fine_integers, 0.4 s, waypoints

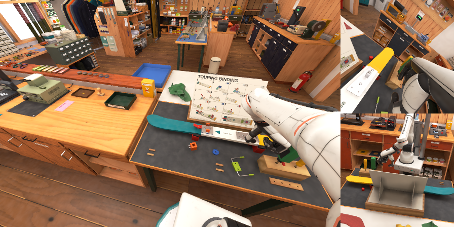R 478 -111 165, 0 1 -100, 13 -99 -1, 29, tips 23 32 155, 23 101 156, 9 62 106, -14 57 94, -30 56 84. Base. Camera 17 185 700, 66 25 -70, 36 -93 0
47757,-11131,16459,-31293,-2084,46,2857,2342,3172,15452,2324,10124,15641,878,6193,10555,-1399,5713,9389,-3001,5557,8436,0,0,0

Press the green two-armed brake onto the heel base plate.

45742,-8273,12178,-30919,4897,150,2849,2355,3173,15453,2336,10115,15623,879,6204,10533,-1417,5719,9361,-3043,5556,8422,4,-6,0
